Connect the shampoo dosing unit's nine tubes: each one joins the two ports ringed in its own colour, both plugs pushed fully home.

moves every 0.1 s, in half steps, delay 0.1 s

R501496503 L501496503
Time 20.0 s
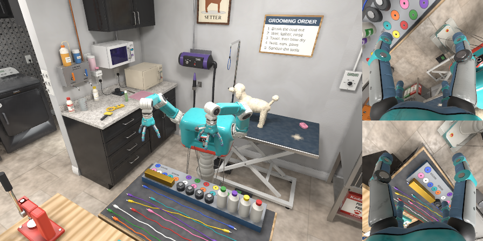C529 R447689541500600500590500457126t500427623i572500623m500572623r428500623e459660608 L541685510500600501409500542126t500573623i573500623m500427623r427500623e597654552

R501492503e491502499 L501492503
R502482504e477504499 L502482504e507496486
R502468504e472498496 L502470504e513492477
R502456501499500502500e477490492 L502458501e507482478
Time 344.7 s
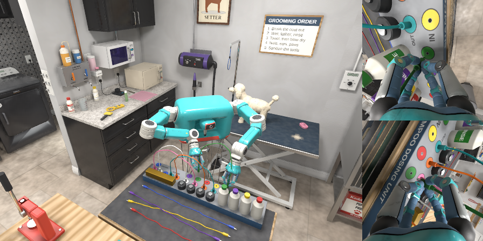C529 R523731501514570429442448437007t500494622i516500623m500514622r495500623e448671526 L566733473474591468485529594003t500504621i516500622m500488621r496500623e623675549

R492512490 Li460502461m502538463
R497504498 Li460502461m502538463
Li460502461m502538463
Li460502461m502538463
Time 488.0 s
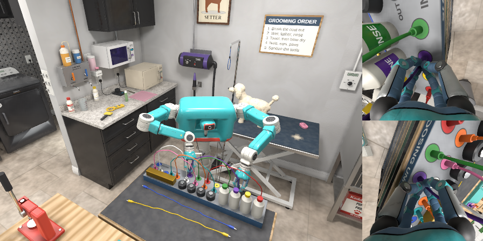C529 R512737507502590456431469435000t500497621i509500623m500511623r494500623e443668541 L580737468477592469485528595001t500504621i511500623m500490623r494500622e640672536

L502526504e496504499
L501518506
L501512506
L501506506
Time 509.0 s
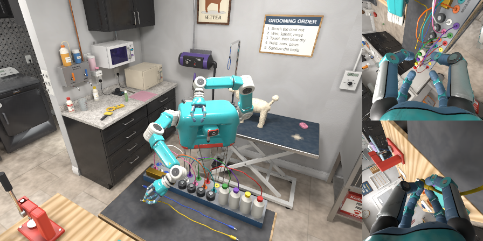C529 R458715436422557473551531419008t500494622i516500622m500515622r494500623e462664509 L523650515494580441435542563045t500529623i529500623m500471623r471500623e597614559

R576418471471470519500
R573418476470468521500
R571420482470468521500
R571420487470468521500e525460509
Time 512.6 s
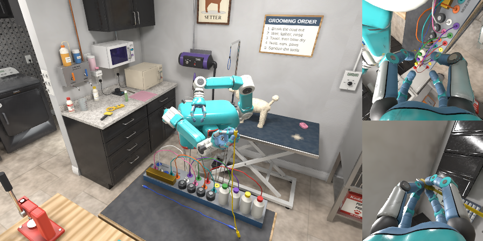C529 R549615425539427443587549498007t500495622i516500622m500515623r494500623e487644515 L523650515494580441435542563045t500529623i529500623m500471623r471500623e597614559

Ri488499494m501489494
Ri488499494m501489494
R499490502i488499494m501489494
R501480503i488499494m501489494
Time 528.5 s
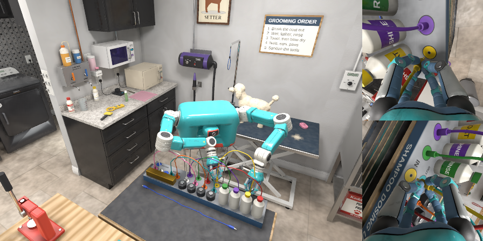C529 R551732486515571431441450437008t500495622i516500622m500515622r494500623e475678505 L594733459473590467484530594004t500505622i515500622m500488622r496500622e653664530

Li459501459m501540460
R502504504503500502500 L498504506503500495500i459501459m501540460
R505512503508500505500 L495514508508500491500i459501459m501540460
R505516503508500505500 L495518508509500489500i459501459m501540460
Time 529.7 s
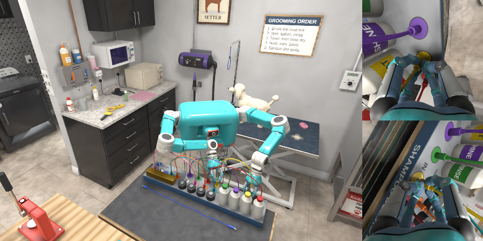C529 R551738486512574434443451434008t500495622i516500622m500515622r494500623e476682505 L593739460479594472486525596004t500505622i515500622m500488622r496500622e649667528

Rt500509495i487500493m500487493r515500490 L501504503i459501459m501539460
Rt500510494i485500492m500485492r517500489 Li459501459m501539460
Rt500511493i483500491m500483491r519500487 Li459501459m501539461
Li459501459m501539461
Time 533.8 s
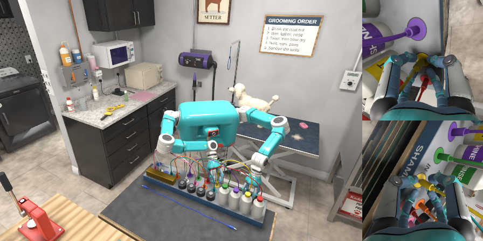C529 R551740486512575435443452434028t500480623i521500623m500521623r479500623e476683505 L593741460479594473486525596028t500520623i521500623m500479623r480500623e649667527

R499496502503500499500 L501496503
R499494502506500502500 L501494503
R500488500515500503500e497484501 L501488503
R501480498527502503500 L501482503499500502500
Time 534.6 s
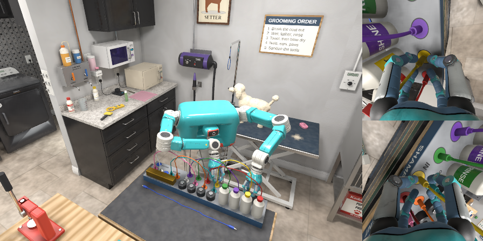C529 R551735485509589456444468424028t500480623i521500623m500520623r479500623e475678505 L593736461478593472486525596028t500520623i521500623m500479623r480500623e650665529

hold
R501498503500500500500
Rr501500500 Li499500500m500501500
R500496500t500504500i496500500m500496500r505500500 L500498500t500496500i495500500m500505500r505500500
L498502499
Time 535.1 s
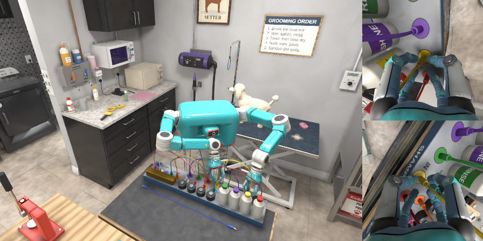C529 R551735485509590457444469423026t500480623i520500623m500520623r480500623e475678505 L593736460478593472486526596027t500520623i520500623m500480623r480500623e650665529

R501498498t500505500i496500500m500496500r505500500 L497502498t500496500i495500500m500505500
R501498498t500505500i495500500m500495500r505500500 L499502497t500496500i495500500m500506500r505500500
R500498500t500504500r505500500 Lt500496500i495500500m500506500r505500500
Rt500505500i495500500m500495500r505500500 L499498502t500496500i495500500m500506500r505500500
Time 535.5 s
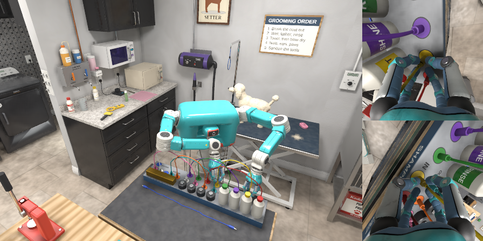C529 R551735485509590457444469423015t500486623i515500623m500515623r486500623e475678505 L593737459478593472486526596015t500514623i515500623m500486624r486500623e649666528

Rt500505500i495500500m500495500r506500500 Lt500496501i500500499m500506500r505500500
Rt500505500i495500500m500495500r506500500 Lt500496500i501500499m500501499r505500499
Rt500505500i499500500m500499500r506500500 Lt500495500r505500500
Rt500505500i500500499m500500499r506500499 Lt500499500i501500500r505500500
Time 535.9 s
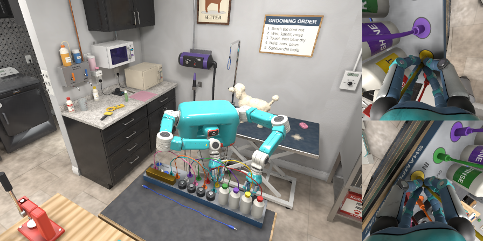C529 R552735485509590457444469423007t500492623i512500624m500512624r491500624e475678505 L593737460478593472486526596010t500511624i514500623m500487624r490500623e649666528

Rt500505500r502500499 Lt500495497i493500497m500511495r507500496
Rt500504498i493500497m500493497r508500496 Lt500489493i483500491m500521489r516500489
Rt500506496i489500495m500489495r511500494 Lt500487492i481500489m500522488r517500488
Ri489500496m500488495r512500494 Li482500490
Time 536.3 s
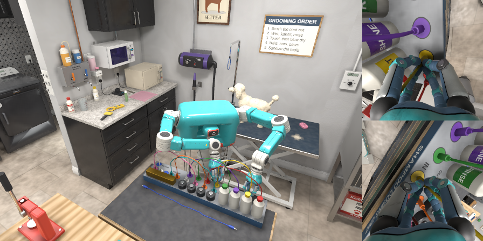C529 R551735485509590457444469423005t500494624i512500623m500512623r493500624e475678505 L593737459478593472486526596005t500508622i513500622m500491623r493500622e649666528

Rt500507496i489500495m500488495r512500493 Lm500519489
Rt500507496i488500494m500487494r513500493 Li482500490r516500489
Rt500508495i486500493m500486493r515500492 L499502504t500486491i479500487m500522485r519500486
Rt500509495i485500492m500485492r516500491 L500506507m500523485
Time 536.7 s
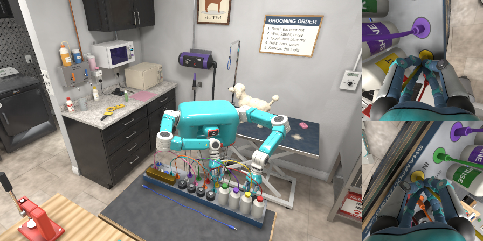C529 R551735485509590457444469423003t500494623i511500623m500511623r494500624e475678505 L593737460478593471486526596004t500508622i513500622m500491623r494500622e649666528

Rt500509494i484500491m500483491r517500490 L499516509t500485490i477500485m500525483r521500484
Rt500510494i483500491m500482490r518500489 L500528507502500501500t500483488i474500482m500527480r523500481
R499504502i482500490m500481489r519500488 L499530504t500485491i477500486m500524484r520500485
R499512502t500511493i481500489m500480488r520500487 Lt500490494i483500490m500519489r515500490
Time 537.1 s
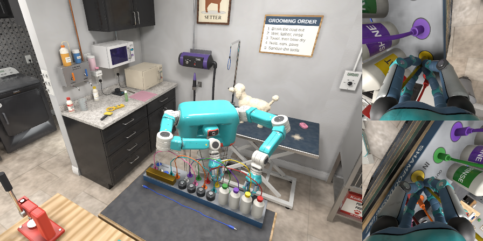C529 R551735485509590457444469424002t500495622i510500623m500511623r494500624e475678505 L593738460477592470485527595004t500507622i513500622m500490622r494500621e650666528

R499522502t500512493i480500488m500479487r521500486 L499522504t500494497i489500495m500513494r508500495
R500532500t500513492i479500487m500478486r522500485 L499516504t500497498i493500497m500509496r505500497
R499534497t500513491i477500486m500477485r523500484 L499510504
Rt500514490i476500484m500476484r524500482 L499506504t500496498
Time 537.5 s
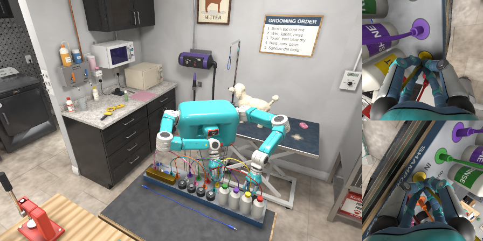C529 R551736486509589456443468424001t500496622i511500623m500510623r494500623e475680505 L593738460477593470485527595006t500508622i513500623m500490623r493500622e650666528

R499526497t500515490i475500483m500475483r525500481 L501504503
R500512500t500515490i474500482m500474482r526500480
R500506500t500516489i473500481m500473481r527500479
R499502502t500516488i472500480m500472480r528500478
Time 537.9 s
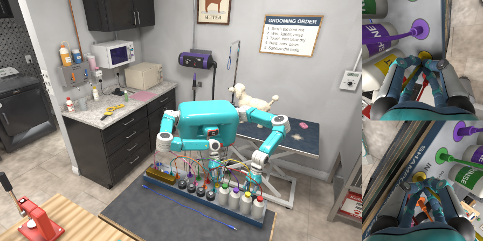C529 R551737485509590457443469424000t500496622i510500623m500510623r494500623e475680505 L593738460477593471485526595005t500508622i513500623m500490623r493500622e650666528

R499502502t500517488i471500479m500471479r529500477e500496500
Rt500518487i470500478m500471478r530500476e500494500
Rt500518486i470500476m500470476r531500474 Le495500497
hold
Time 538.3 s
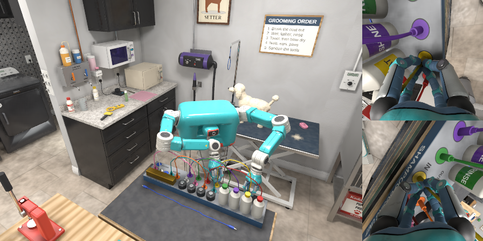C529 R551737485509590457444469424000t500496621i510500623m500510623r494500623e475678505 L593738460477593471485526595005t500508622i513500623m500490623r493500622e650666528

hold
Ri470500477m500470477 L499504502
L500504500
L500512500
L501522503
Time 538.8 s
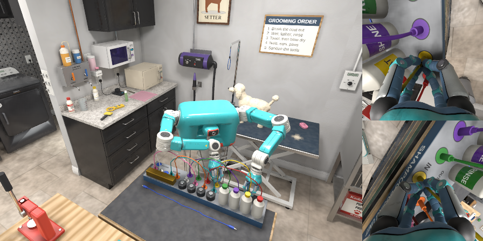C529 R551737485509590457444469424000t500496621i510500623m500510623r494500623e475678505 L593738460477593471485526595005t500508622i513500623m500490623r493500622e650666528

L501526503
L499530502
L497530501
L499526502
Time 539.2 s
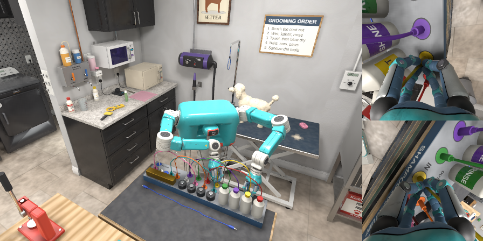C529 R551737485509590457443469424000t500497621i510500623m500510623r494500623e475678505 L592738459477592470485527595005t500508622i514500622m500490622r494500621e649666528

R500502500 L502520504
L503514507
L501508506
L502504504
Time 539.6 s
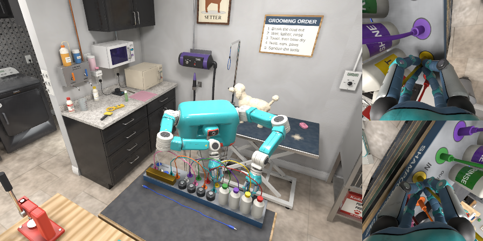C529 R551737485509590457444469424000t500497621i510500623m500510623r494500623e475678505 L593738460477593471485527595005t500508622i514500623m500490622r493500621e650666528

L501504503
L501504503
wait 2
L501502503t500497498i493500497m500508497r504500498
L501498503t500503500i498500499m500501499r497500500
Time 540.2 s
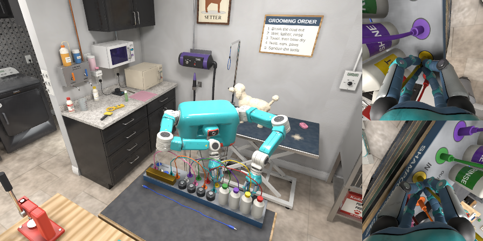C529 R551737485509590457444469423000t500497621i510500623m500510623r494500623e475678505 L593738460477593471486526595005t500508622i514500623m500490623r493500622e650666528

L501496503t500509501i504500500m500493500r489500501
L501494503t500511500i506500500m500490500r487500501
L501492503t500509501i507500501m500489501
Li505500500m500493500
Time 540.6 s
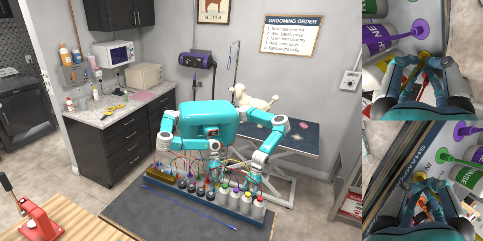C529 R551737485509590457444469423000t500497621i510500623m500510623r494500623e475678505 L593737460477593472486525596023t500519623i518500623m500482623r482500622e650665528

L500494500i502500500m500497500
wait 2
Lm500501500
Lt500495499i496500500m500503500r503500500
Lm500504500r504500500
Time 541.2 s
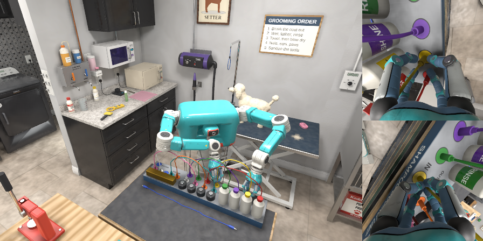C529 R551737485509590457444469423000t500497621i510500623m500510623r494500623e475678505 L593737460477593472486525596026t500520623i520500623m500480623r480500623e650665528

Lt500495500i495500500m500504500
Lt500496500i495500500m500504500r504500500
Lt500496500i495500500m500504500r504500500
Lt500495500i495500500m500504500r504500500
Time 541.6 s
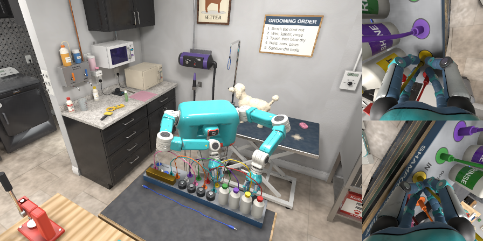C529 R551737485509590457444469423000t500497621i510500623m500510623r494500623e475678505 L593737460477593472486525596016t500513623i515500623m500484623r485500623e650665528

Lt500496500i495500500m500504500r504500500
Lt500496500i495500500m500504500r504500500
Lt500496500i495500500m500505500r504500500
Lt500496500i500500499m500499500r505500500
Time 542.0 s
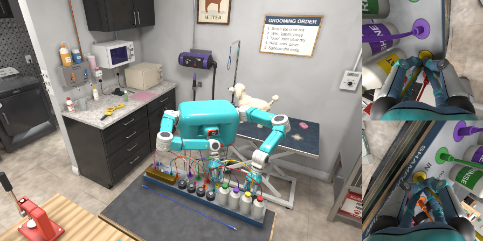C529 R551737485509590457444469423000t500497621i510500623m500510623r494500623e475678505 L593736460477593472486525596008t500509623i511500624m500487624r489500623e650665528

L501498503t500495500i500500499r505500500
Lt500501500m500499499r505500500
Lt500499499i497500499m500503499r502500499
Lt500494496i490500495m500511495r509500494
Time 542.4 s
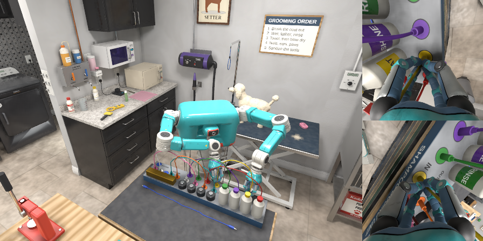C529 R551737485509590457444469423000t500497621i510500623m500510623r494500623e475678505 L593736460477593472486525596009t500508623i511500623m500486623r491500624e650665528

hold
Lt500493497i489500495m500511495r509500495
Lt500493496i489500494m500512494r510500494
Lt500493496i488500494m500513494r511500494
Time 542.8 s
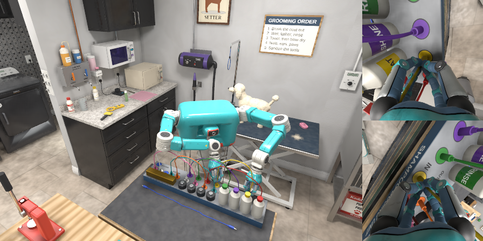C529 R551737485509590457444469423000t500497621i510500623m500510623r494500623e475678505 L593736460477593472486525596004t500505622i510500623m500488623r492500622e650665528

Lt500492495i486500492m500514493r512500493
Lt500491495i485500492m500515492r514500492
Lt500491494i484500490m500516491r515500491
Lt500490494i483500490m500517490r516500490
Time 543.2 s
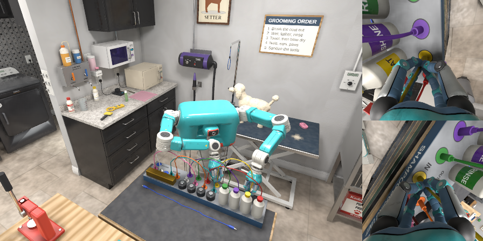C529 R551737485509590457444469423000t500497621i510500623m500510623r494500623e475678505 L593736460478593472486525596002t500504622i509500623m500489623r493500622e650665528

Lt500489493i482500488m500519489r517500489
Li481500488m500520488r518500488
Lt500488492i480500487r519500487
Lm500520487
Li479500486m500521487r520500487
Lt500486490i476500483m500524484r523500484
L500504500t500485490m500525483r524500483
L498512499t500484489i475500481m500526482r525500482
L498524499t500484488i474500480m500527480r526500480
L498534499t500483488i473500479m500528480
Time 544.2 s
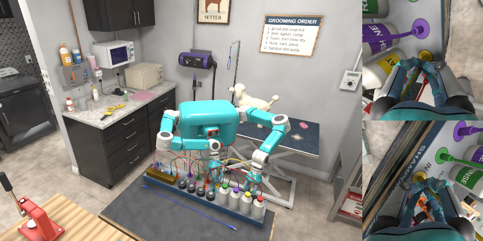C529 R551737485509590457443469424000t500497621i510500623m500510623r494500623e475678505 L593737460477593471486526595002t500504621i509500623m500489623r493500622e650666528

L499538497t500483487i472500478m500529479r527500479
Rt500518487 L501538498t500482487i471500477m500530478r528500478
L498532499t500481486i470500475m500531476r529500476
R500502500 Lt500481485i469500474m500531475r530500475
